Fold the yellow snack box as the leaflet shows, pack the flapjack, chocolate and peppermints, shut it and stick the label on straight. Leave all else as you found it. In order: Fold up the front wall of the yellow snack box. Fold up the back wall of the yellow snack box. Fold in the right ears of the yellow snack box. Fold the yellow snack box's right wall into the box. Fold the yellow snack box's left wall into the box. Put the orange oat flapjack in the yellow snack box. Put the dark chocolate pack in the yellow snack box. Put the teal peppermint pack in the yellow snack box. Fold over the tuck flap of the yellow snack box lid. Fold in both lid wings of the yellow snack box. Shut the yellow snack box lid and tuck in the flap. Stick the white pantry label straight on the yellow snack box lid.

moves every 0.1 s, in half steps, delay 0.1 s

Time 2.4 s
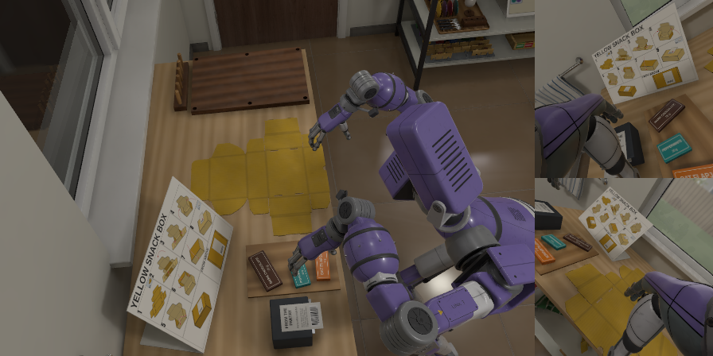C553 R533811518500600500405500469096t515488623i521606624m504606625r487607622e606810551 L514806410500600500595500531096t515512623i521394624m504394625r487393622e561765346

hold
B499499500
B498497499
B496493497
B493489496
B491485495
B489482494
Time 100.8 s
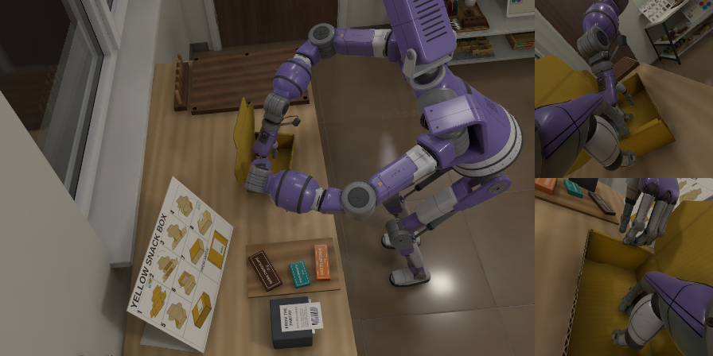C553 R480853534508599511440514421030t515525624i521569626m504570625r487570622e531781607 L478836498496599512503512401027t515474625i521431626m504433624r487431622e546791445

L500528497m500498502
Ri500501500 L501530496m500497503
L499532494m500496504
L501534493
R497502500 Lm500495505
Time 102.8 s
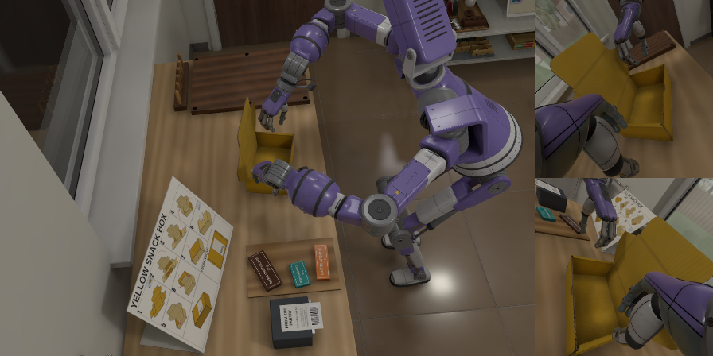C553 R489822557493600497420493441027t515526624i521568626m504568625r487568621e553770640 L483827487498600502556503417053t515487625i521419626m504419626r487419622e560783426

R500484625485526522500 L539508457498450496500
R490490625488520521500 L551516451500450497500
R485494621489516520500 L559522448500448497500
R484494607491514518500 L561520449500446500500
R486496586493510515500 L563520450500446500500
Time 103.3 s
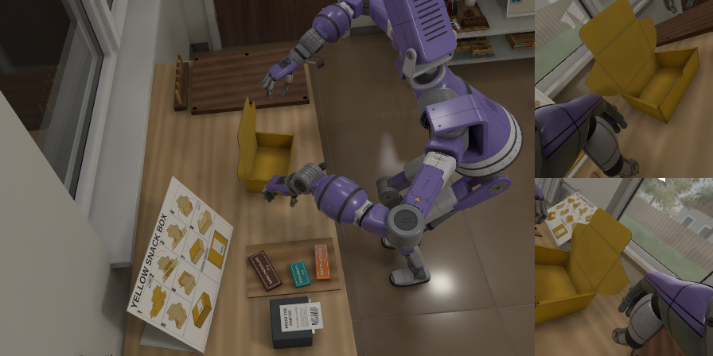C553 R487817590472595488413470461027t515526624i521568626m504568625r487568621e579772655 L496830474500600500588500453053t515487625i521419626m504419625r487419622e578781414

R489498563496508512500 L564520449501448498500
R494498533 L560520450501450498500
L553518455500454500500
L541514464498464499500
L528510474500474497500
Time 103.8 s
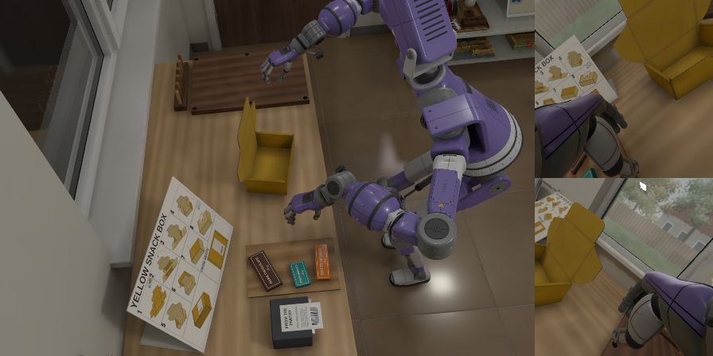C553 R485817601465593486414462466027t515526624i521568626m504568625r487568621e585772656 L512835461499600500600501496053t515487625i521419626m504419625r487419622e593779409

L516506487
L505502497500496500500
hold
hold
hold
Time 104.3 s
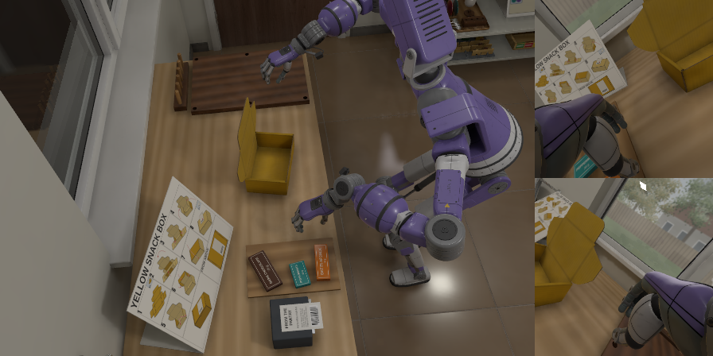C553 R485817601465593487414463466027t515526624i521568626m504568625r487568621e584772656 L515836458500600500600500505053t515487625i521419626m504419625r487419622e595779408

B499504499
B497510497
B494516495
B493522494
B491528492
B490532491
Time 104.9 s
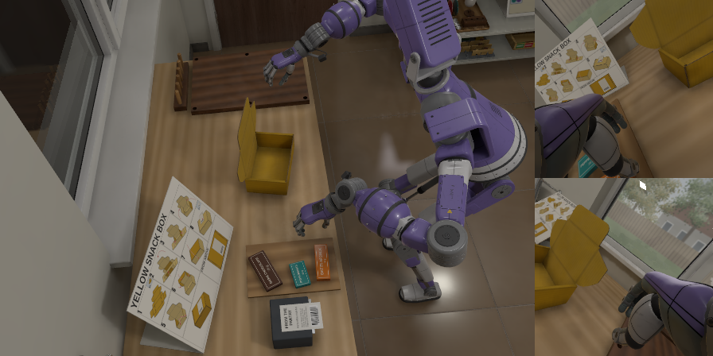C553 R489817595465593487413463467027t515526624i521568626m504568625r487568621e590772648 L516836453500600500600500504053t515487625i521419626m504419625r487419622e596779400

B489534490
B490534490
B490534490
B490532491
B491528492
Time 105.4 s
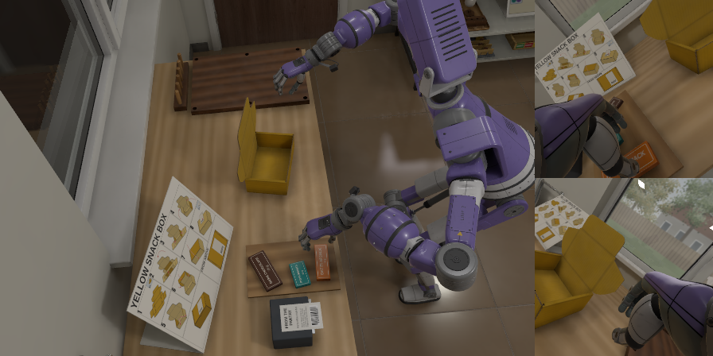C553 R498817583465593488412463470027t515526624i521568626m504568625r487568621e602772632 L520836439500600500600500500053t515487625i521419626m504419625r487419622e598779383

B493522493
B495517495
B497511497
hold
hold
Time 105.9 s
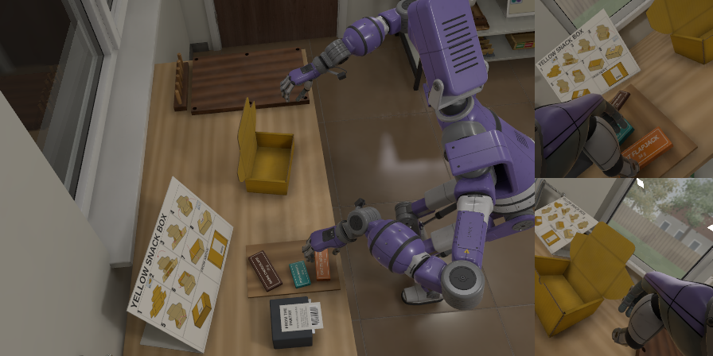C553 R503817575464593489412463472027t515526624i521568626m504568625r487568621e606772624 L522836431500600500600500498053t515487625i521419626m504419625r487419622e599779376

hold
hold
hold
hold
hold
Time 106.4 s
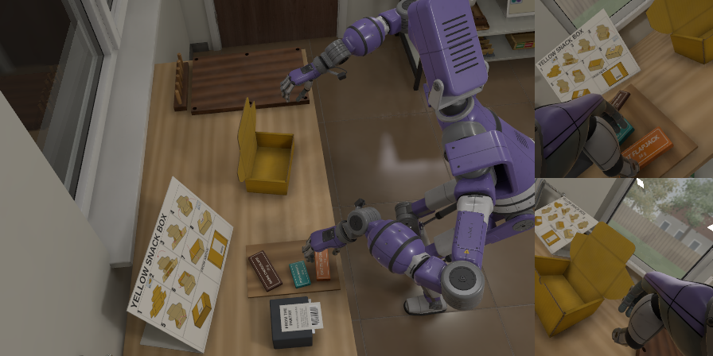C553 R503817576464593489412463472027t515526624i521568626m504568625r487568621e606772624 L522836432500600500600500498053t515487625i521419626m504419625r487419622e599779376

L500500503
L500504516500494500500
L500510528500488500500
L499510533500486500500
L502508530500488500500
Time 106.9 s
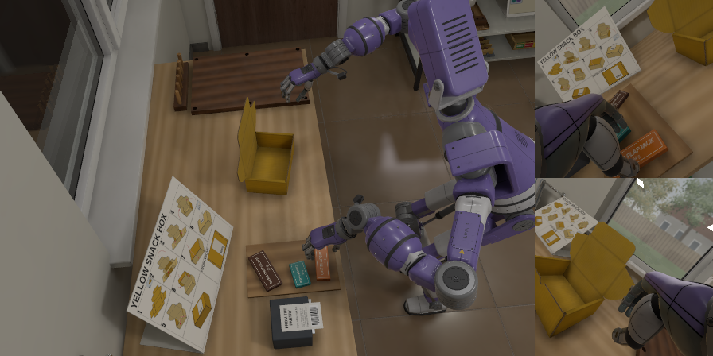C553 R503817576464593489412463472027t515526624i521568626m504568625r487568621e606772624 L522838436500600500600500505053t515487625i521419626m504419625r487419622e594781378

L501506518500492500500
hold
hold
hold
L498516483500508500500
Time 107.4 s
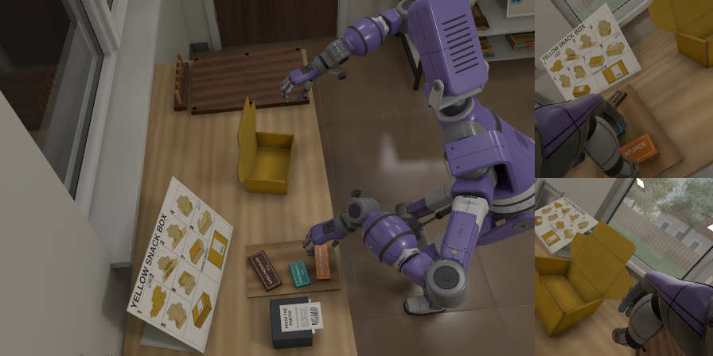C553 R503817576464593489412463472027t515526624i521568626m504568625r487568621e606772624 L522838439500600500600500509053t515487625i521419626m504419625r487419622e591783379

L496536469500516500500
L496544469500514500500
L497546478500510500500
L500544490500506500500
L501538496
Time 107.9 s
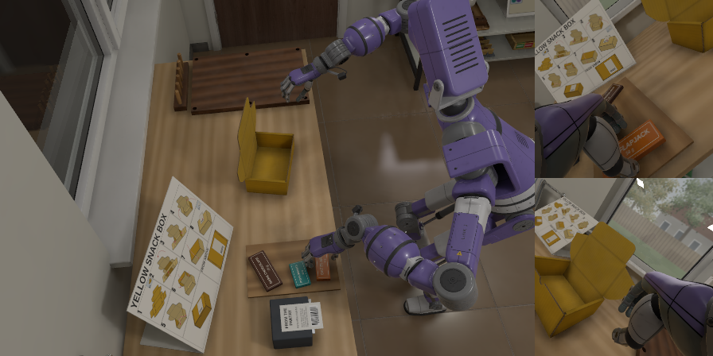C553 R503817576464593489412463472027t515526624i521568626m504568625r487568621e606772624 L522849433500600500600500498053t515487625i521419626m504419625r487419622e596784378

L500522500
hold
L500502500
hold
Lt500498500i500503500m500503500r500503500
Lt500492500i500508500m500508500r500509500
Lt500488500i500512500m500512500r500512500
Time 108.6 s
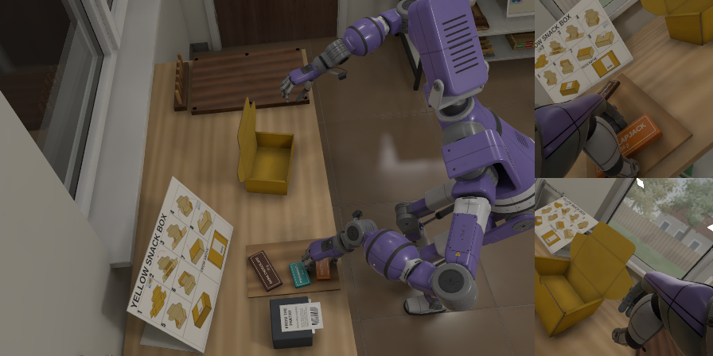C553 R503817576464593489412463472027t515526624i521568626m504568625r487568621e606772624 L521852433500600500600500498051t515486625i521420626m504421625r487420622e596785378

Lt500489500i500513500m500512500r500511500
Lt501498499i500501499m500500499r500504500
Lt501492498i500502499m500499499
Lt501485497i500504499m500500499r501500499
Li500506499m500502499r501501499
